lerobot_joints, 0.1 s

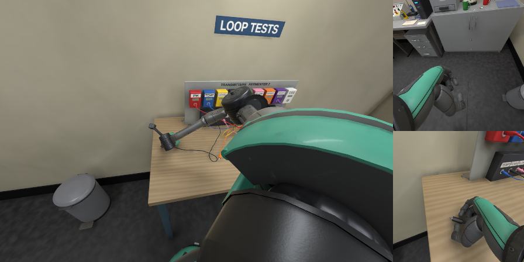R joints 82 58 -118 91 -155 61 -17, 547 -409 -3, 51 8 -85, 15 -99 0, 9, tips 18 30 107, 18 65 108, 7 44 74, -10 40 67, -21 39 59. L joints 55 99 -64 129 51 -69 129, 423 416 176, 37 -26 -89, -25 -95 17, 10, tips 18 -29 106, 18 -65 108, 6 -44 74, -10 -41 66, -22 -39 60. Torso joints 294. Base. Head -52 37. Camera 87 -68 560, 45 -63 -64, -78 -62 6
{"right_j1.pos": 82.0, "right_j2.pos": 58.2, "right_j3.pos": -118.4, "right_j4.pos": 91.1, "right_j5.pos": -155.0, "right_j6.pos": 61.4, "right_j7.pos": -17.3, "right_grip.pos": 10, "right_thumb_x.pos": 17.7, "right_thumb_y.pos": 29.7, "right_thumb_z.pos": 106.7, "right_index_x.pos": 17.7, "right_index_y.pos": 64.6, "right_index_z.pos": 108.1, "right_middle_x.pos": 6.5, "right_middle_y.pos": 43.7, "right_middle_z.pos": 74.5, "right_ring_x.pos": -9.9, "right_ring_y.pos": 40.2, "right_ring_z.pos": 66.6, "right_little_x.pos": -20.9, "right_little_y.pos": 39.0, "right_little_z.pos": 59.4, "left_j1.pos": 55.4, "left_j2.pos": 99.0, "left_j3.pos": -63.6, "left_j4.pos": 129.2, "left_j5.pos": 50.8, "left_j6.pos": -68.6, "left_j7.pos": 128.6, "left_grip.pos": 10, "left_thumb_x.pos": 17.7, "left_thumb_y.pos": -29.4, "left_thumb_z.pos": 106.0, "left_index_x.pos": 17.7, "left_index_y.pos": -64.7, "left_index_z.pos": 107.8, "left_middle_x.pos": 6.4, "left_middle_y.pos": -43.6, "left_middle_z.pos": 74.2, "left_ring_x.pos": -9.8, "left_ring_y.pos": -40.6, "left_ring_z.pos": 66.0, "left_little_x.pos": -21.6, "left_little_y.pos": -38.8, "left_little_z.pos": 59.8, "t1.pos": 293.9, "forward.pos": 0.0, "left.pos": 0.0, "turn_left.pos": 0.0, "pan.pos": -51.7, "tilt.pos": 36.9}

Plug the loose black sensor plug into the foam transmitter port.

{"right_j1.pos": 81.8, "right_j2.pos": 58.0, "right_j3.pos": -118.4, "right_j4.pos": 90.8, "right_j5.pos": -155.0, "right_j6.pos": 61.2, "right_j7.pos": -17.2, "right_grip.pos": 10, "right_thumb_x.pos": 17.6, "right_thumb_y.pos": 29.5, "right_thumb_z.pos": 106.9, "right_index_x.pos": 17.6, "right_index_y.pos": 64.2, "right_index_z.pos": 108.4, "right_middle_x.pos": 6.5, "right_middle_y.pos": 43.9, "right_middle_z.pos": 74.1, "right_ring_x.pos": -9.9, "right_ring_y.pos": 40.3, "right_ring_z.pos": 66.7, "right_little_x.pos": -20.6, "right_little_y.pos": 39.0, "right_little_z.pos": 58.9, "left_j1.pos": 55.4, "left_j2.pos": 98.9, "left_j3.pos": -63.6, "left_j4.pos": 129.2, "left_j5.pos": 50.8, "left_j6.pos": -68.7, "left_j7.pos": 128.6, "left_grip.pos": 11, "left_thumb_x.pos": 17.7, "left_thumb_y.pos": -29.9, "left_thumb_z.pos": 106.8, "left_index_x.pos": 17.7, "left_index_y.pos": -65.1, "left_index_z.pos": 107.9, "left_middle_x.pos": 6.4, "left_middle_y.pos": -43.1, "left_middle_z.pos": 74.4, "left_ring_x.pos": -9.8, "left_ring_y.pos": -40.7, "left_ring_z.pos": 65.4, "left_little_x.pos": -21.4, "left_little_y.pos": -38.7, "left_little_z.pos": 59.8, "t1.pos": 293.8, "forward.pos": -0.1, "left.pos": 0.0, "turn_left.pos": 0.0, "pan.pos": -51.5, "tilt.pos": 36.9}
